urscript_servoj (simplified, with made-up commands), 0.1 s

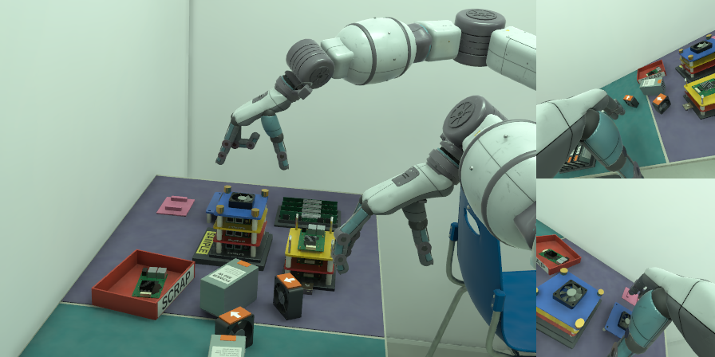R joints -30 109 57 95 73 -55 45, 793 -546 166, -1 0 -100, 96 -26 -1, 86, tips 22 -14 152, 22 130 153, 9 54 93. L joints 119 29 -83 123 54 -97 90, 640 -50 180, 0 0 -100, -100 0 0, 119, tips 22 14 152, 30 -130 154, 6 -130 154. Torso joints 368. Camera 1000 915 695, -15 -92 -36, -99 15 5
right: servoj([-0.5239, 1.8992, 0.9947, 1.6502, 1.2785, -0.9620, 0.7819])
right: rq_move(71)
right: set_thumb([0.022, -0.014, 0.152])
right: set_index([0.022, 0.130, 0.153])
right: set_middle([0.009, 0.054, 0.093])
left: servoj([2.0822, 0.5048, -1.4450, 2.1483, 0.9430, -1.7012, 1.5629])
left: rq_move(0)
left: set_thumb([0.022, 0.014, 0.152])
left: set_index([0.030, -0.130, 0.154])
left: set_middle([0.006, -0.130, 0.154])
set_torso([0.368])

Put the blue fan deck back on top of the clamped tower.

right: servoj([-0.5625, 1.9115, 1.0007, 1.5282, 1.3359, -0.8908, 0.6742])
right: rq_move(70)
right: set_index([0.022, 0.129, 0.153])
right: set_middle([0.009, 0.055, 0.093])
